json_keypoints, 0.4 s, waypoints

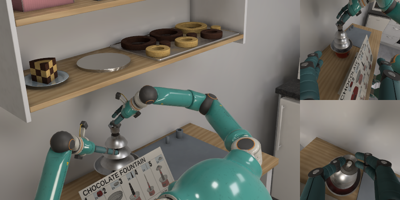R 578 -55 1217, 74 18 -65, 41 -89 21, 21, tips 0 -18 143, 12 20 145, -12 19 145. L 385 181 1253, 35 -75 -56, -91 -42 0, 126, tips 0 75 145, 12 -74 147, -12 -74 147. Base. Camera -709 924 2002, 67 -62 -40, -69 -72 -4
{"right": {"points": [489.4, -77.0, 1295.2, 569.6, -37.1, 1212.8, 586.3, -73.6, 1221.6], "thumb": [0.0, -18.4, 143.3], "index": [11.5, 20.2, 145.2], "middle": [-11.5, 19.5, 144.9]}, "left": {"points": [343.1, 271.3, 1320.2, 319.0, 150.1, 1253.4, 451.5, 211.7, 1253.6], "thumb": [0.0, 75.1, 145.4], "index": [11.5, -74.1, 146.5], "middle": [-11.5, -74.1, 146.5]}, "base": [0.0, 0.0, 0.000]}

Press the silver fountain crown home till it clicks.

{"right": {"points": [489.8, -77.1, 1289.8, 568.2, -33.2, 1206.4, 588.5, -77.7, 1217.1], "thumb": [0.0, -24.0, 146.0], "index": [11.5, 23.0, 146.9], "middle": [-11.5, 23.4, 146.7]}}
